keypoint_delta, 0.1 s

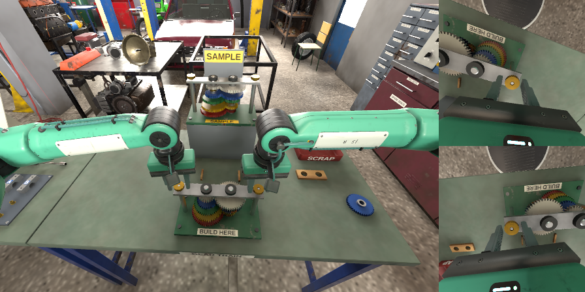R 113 434 289, 0 100 1, -100 0 -5, 40. L -118 435 300, 0 100 0, -99 0 -11, 40. Base. Camera 604, 0 68 73, 100 0 0

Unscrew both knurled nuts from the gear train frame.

R500499499495500472505500528 L500499500503500528496500471 B500500500
